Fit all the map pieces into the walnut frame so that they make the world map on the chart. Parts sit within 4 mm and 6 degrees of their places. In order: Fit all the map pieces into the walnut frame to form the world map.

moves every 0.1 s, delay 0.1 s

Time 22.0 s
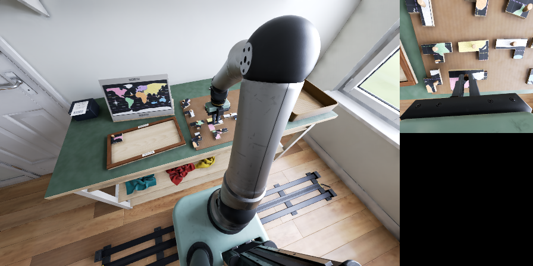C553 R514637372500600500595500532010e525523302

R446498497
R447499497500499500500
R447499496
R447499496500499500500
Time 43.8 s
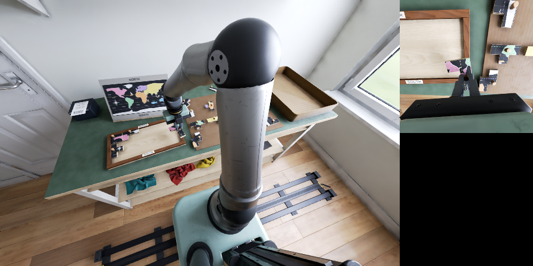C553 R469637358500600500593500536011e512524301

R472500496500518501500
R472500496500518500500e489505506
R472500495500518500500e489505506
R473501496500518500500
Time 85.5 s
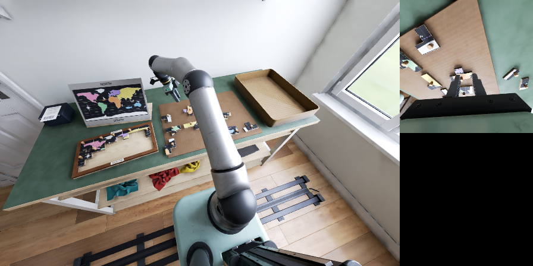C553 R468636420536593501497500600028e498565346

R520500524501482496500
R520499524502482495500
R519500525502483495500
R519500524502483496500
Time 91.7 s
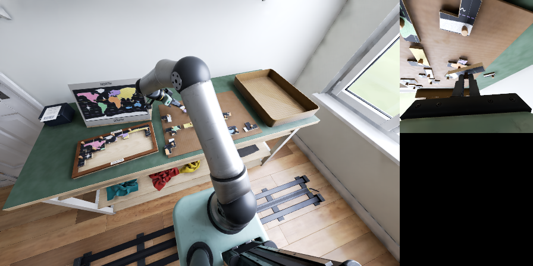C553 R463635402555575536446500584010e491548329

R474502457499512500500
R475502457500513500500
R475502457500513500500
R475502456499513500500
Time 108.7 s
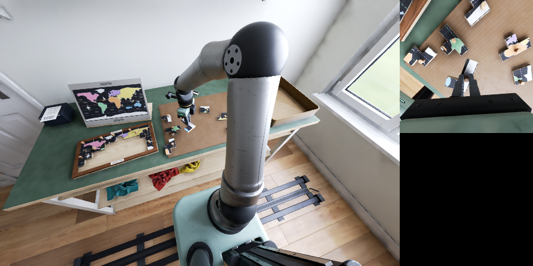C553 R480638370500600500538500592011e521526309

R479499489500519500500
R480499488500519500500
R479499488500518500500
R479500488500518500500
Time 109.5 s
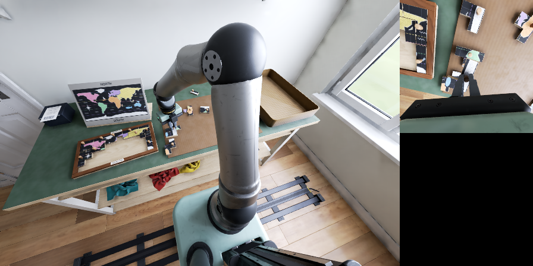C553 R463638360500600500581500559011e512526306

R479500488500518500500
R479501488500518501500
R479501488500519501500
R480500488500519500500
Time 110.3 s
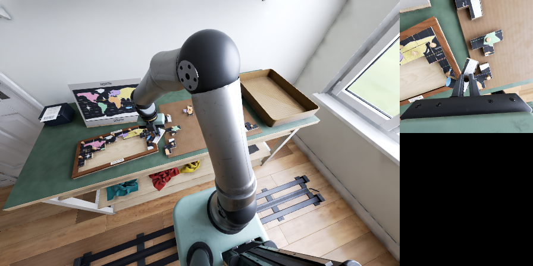C553 R443638348500600500600500501011e501527303

R480501489500518500500
R480501489500518500500
R479502488500519501500
R479502488500519501500
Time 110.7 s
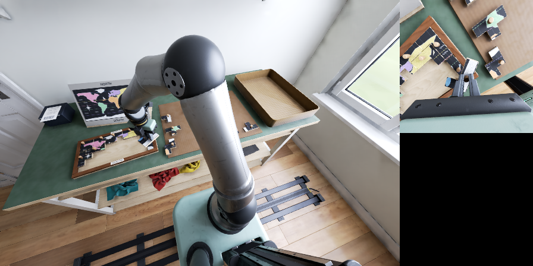C553 R435639344500600500597500476011e496528302

R479502488500518500500
R479502488500518500500e488505500
R479504488500518500500
R481506489500518500500
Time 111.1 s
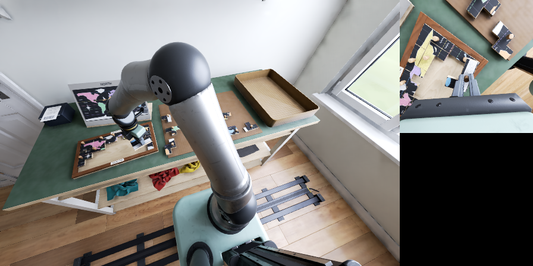C553 R424640338500600500584500446011e489531301

R485509491500516500500
R490512494500513500500
R495513498500508501500
R499513499
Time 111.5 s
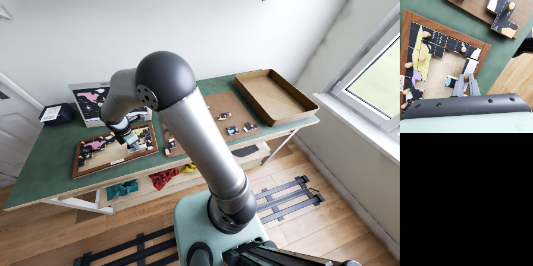C553 R419645335500600500572500431011e484533301

R500508500
R500504500
hold
hold
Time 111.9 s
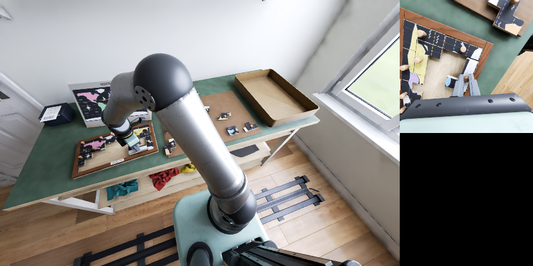C553 R419648335499600500572500431011e483534302

hold
R499502500
R499504499
R500506499
R500506500
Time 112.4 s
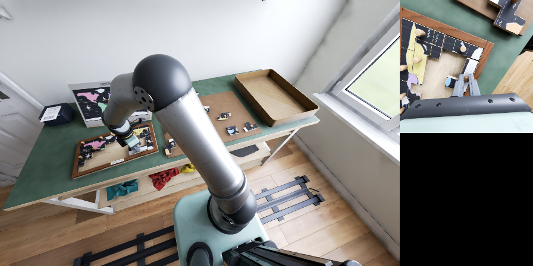C553 R419650335500600500572500431011e482535302

R500505500
R500504499
hold
R501501499
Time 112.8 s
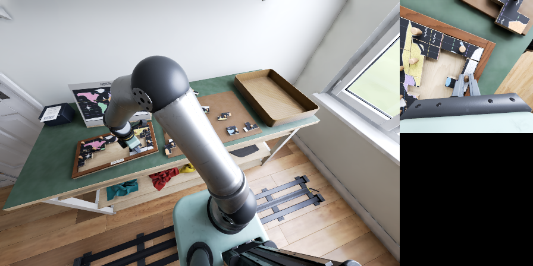C553 R419651335500600500572500431011e481535302

hold
hold
R500501500500500499510
R500501500500500499508
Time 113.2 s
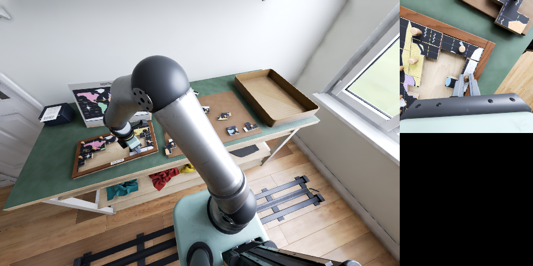C553 R419651335500600500572500431016e481535302

hold
hold
R500498500
R500488500
R501478501500499500509
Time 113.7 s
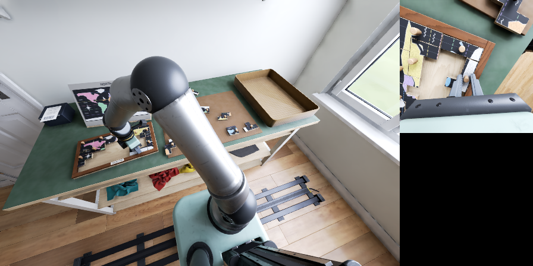C553 R419651334500600500572500431019e482534302

R502479504500492500500
R503486508500485500500
R505491512500482500500
R507495515500481500500
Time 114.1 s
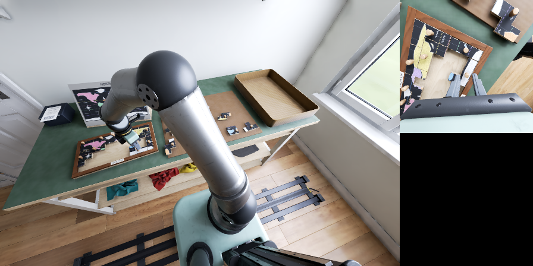C553 R420643336500600500580500440028e485532301

R508498516500481500500
R508499516500482500500
R508498516500482500500
R508498516500481500500
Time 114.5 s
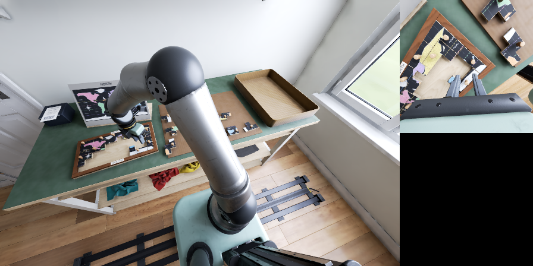C553 R423641343500600500594500465028e489533305

R508498516500482500500
R508498516500482500500
R508499517500481500500
R508499517500481500500
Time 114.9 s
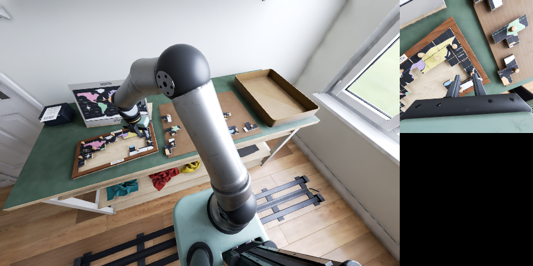C553 R427640351500600500600500497028e492534310

R508499516500482500500
R508499516500482500500
R508499516500482500500
R508499516500482500500
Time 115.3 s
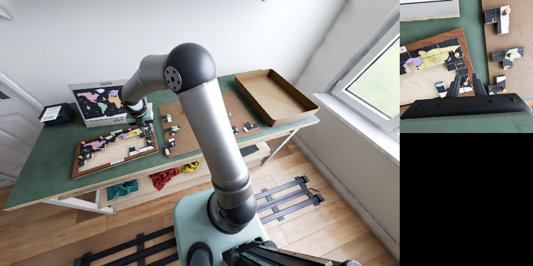C553 R431640359500600500597500526028e495535315

R507499516500482500500
R508500516500482500500
R508501516500481500500
R508501516500481500500e508506513
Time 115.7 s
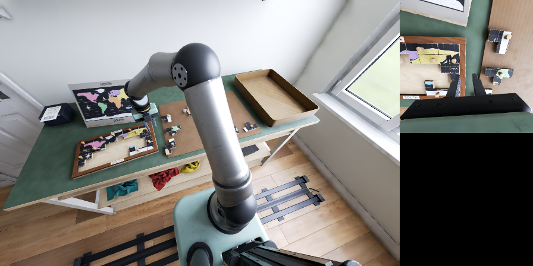C553 R435640366500600500585500553028e498537319

R507501516500482500500e509506513
R508500517500482500500
R508500517501482500500
R508501516501482500500
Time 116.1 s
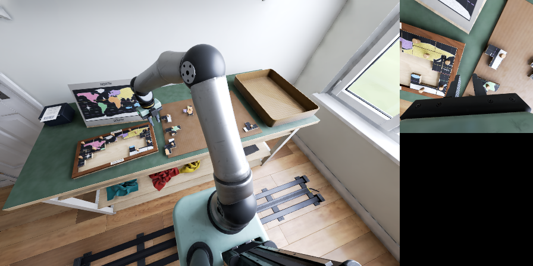C553 R438640374500600500566500575028e502539325

R508502516500481500500
R508502516500481500500
R508501516500482500500
R507501516500482500500
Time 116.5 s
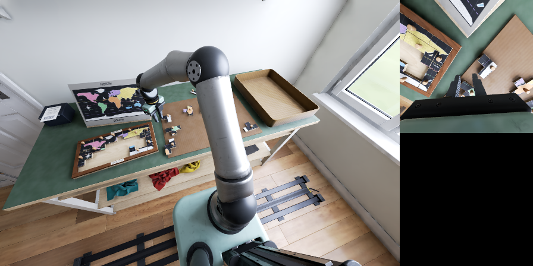C553 R442640381500600500542500591028e505542330

R507502516500482500500
R508503516500482500500
R508503516500482500500
R508502517501482500500
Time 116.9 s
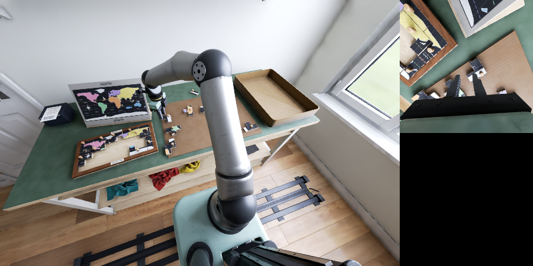C553 R445641387500600499518501598028e507545333

R508502516501481500500
R508503515500482500500
R506503512500484500500
R503502508500487500500
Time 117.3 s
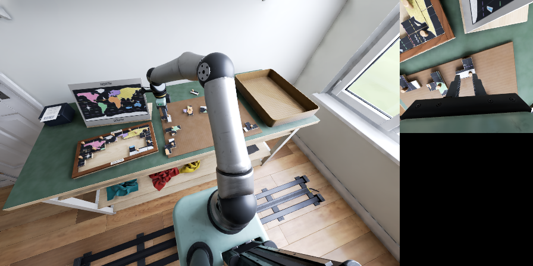C553 R449643395500600500486500599028e511549338

R502505503500493500500
R501509501
R500507500
R499504500
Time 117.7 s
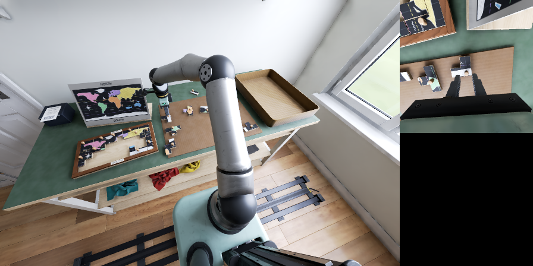C553 R450645396500600500477500597028e511551340

hold
R500501500
hold
hold
R500507500
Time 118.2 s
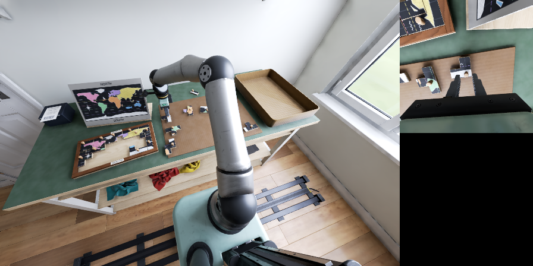C553 R449646396500600500477500597028e511551340

R499514500
R499514500
R500510500
R501505500
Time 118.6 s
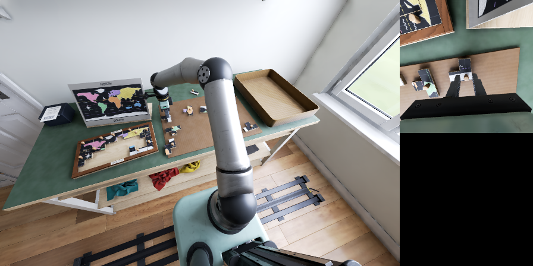C553 R449651396500600500478500597028e510553342

R500502500
hold
R500500500500500500472
hold
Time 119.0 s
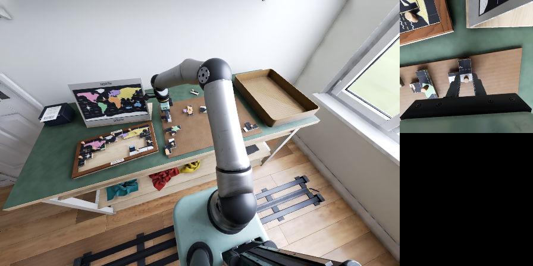C553 R449652396500600500477500597028e510554342

hold
hold
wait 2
R500488500
R499476499500501500500e504492494
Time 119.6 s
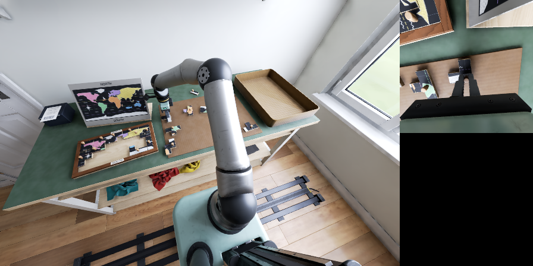C553 R449651396500600500477500597011e510553341

R496474493500507500500e501489491
R491480486500514500500e495487487
R485485477500517500500e491486485
R481490472500517499500
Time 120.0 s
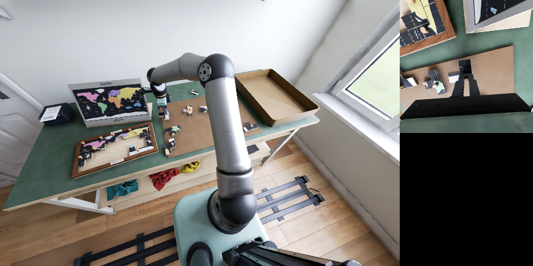C553 R446641392500600500492500600011e509547336

R479494470500517500500
R480496470500518500500
R481497470499518500500
R480498471499517500500
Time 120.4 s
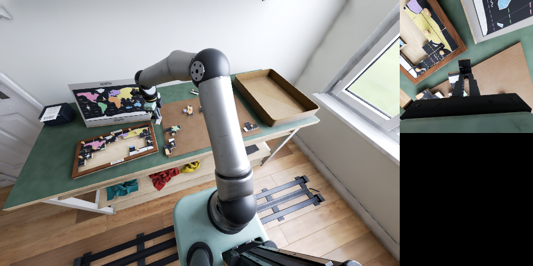C553 R438638380500600500516500599011e504543330

R480498471500517500500
R480498470500517500500
R480500470500517500500
R481500471500517500500
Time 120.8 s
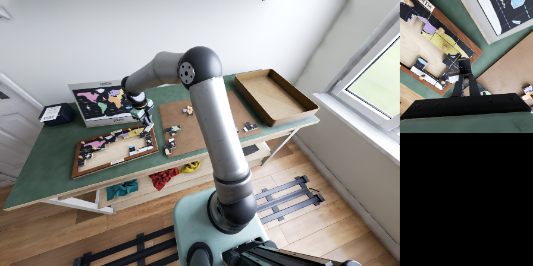C553 R428638365500600500545500589011e497539322

R480500470500517500500
R480501470500517500500
R480502470500517500500
R481502470500517500500
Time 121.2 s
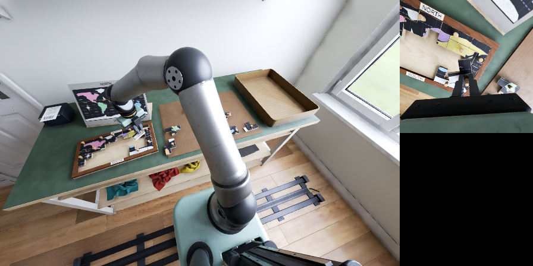C553 R419638352500600500567500574011e490537316

R480502470499517501500
R480503471500518501500
R480506471500518500500
R481508471500517500500
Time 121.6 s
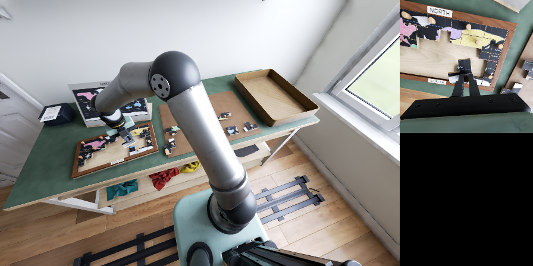C553 R410639338500600500585500553011e484537310

R485511478500515500500
R491513486500512500500
R495513494
R499512498
